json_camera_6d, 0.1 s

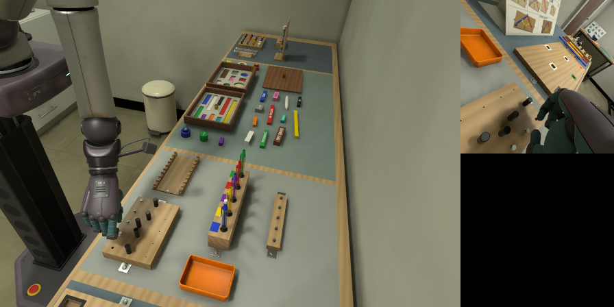R -264 174 694, -5 77 64, 11 64 -76, 7, tips 18 31 106, 18 63 108, 6 43 74, -10 41 66, -21 39 60. Base. Camera 649, 5 -76 -64
{"arm": {"position": [-0.264, 0.174, 0.694], "rotation": [0.993, -0.028, 0.115, 0.107, 0.641, -0.760], "gripper": 0.007, "thumb": [0.018, 0.031, 0.106], "index": [0.018, 0.063, 0.108], "middle": [0.006, 0.043, 0.074], "ring": [-0.010, 0.041, 0.066], "little": [-0.021, 0.039, 0.060]}, "base": [0.000, 0.000, 0.000]}

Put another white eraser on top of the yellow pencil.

{"arm": {"position": [-0.265, 0.185, 0.703], "rotation": [0.993, -0.028, 0.115, 0.107, 0.641, -0.760], "gripper": 0.007, "thumb": [0.017, 0.032, 0.107], "index": [0.018, 0.063, 0.108], "middle": [0.006, 0.043, 0.074], "ring": [-0.010, 0.041, 0.066], "little": [-0.021, 0.039, 0.059]}, "base": [0.000, 0.000, 0.000]}
